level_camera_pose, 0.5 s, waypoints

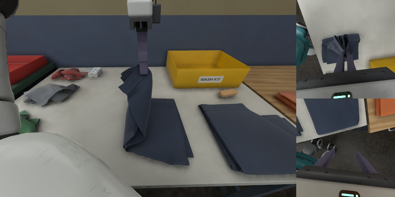R 414 171 -11, 0 100 0, 93 0 -36, 90. L -14 155 333, 2 100 0, -2 0 100, 9. Base. Head 36 40. Camera 363, 0 64 77, 100 0 0
R604543247500600500593500464090 L497539333502600500498500600009 B500500500 E500500

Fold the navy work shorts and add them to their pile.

L509546333482598500498500600005
